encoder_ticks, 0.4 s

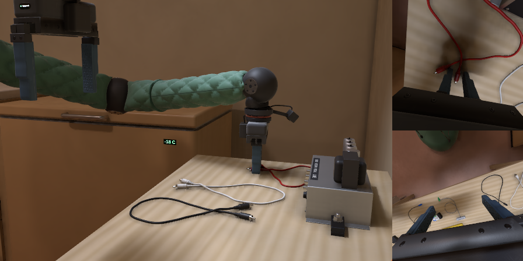R joints 96 19 -82 109 -82 97 -89, 632 111 247, 0 0 -100, 0 100 0, 110. L joints 45 63 -38 88 70 -98 -153, 775 626 12, 0 0 -100, 22 -98 0, 24. Torso joints 564. Camera 1046 -326 297, -41 89 -19, 91 42 1
3141,2270,1110,3289,1118,3152,1030,110,2557,2765,1615,3051,2848,930,310,24,564

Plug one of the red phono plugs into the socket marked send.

3141,2269,1110,3288,1118,3152,1030,110,2556,2766,1615,3052,2848,930,310,0,563
